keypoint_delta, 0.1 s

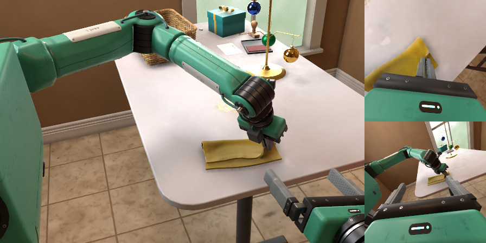R 169 400 425, -26 7 96, 94 26 23, 110. L 191 590 765, 28 90 33, 76 0 -65, 4. Camera 1373, -4 55 83, 100 7 0

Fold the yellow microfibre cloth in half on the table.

R501500500 L504505489509500494490500510
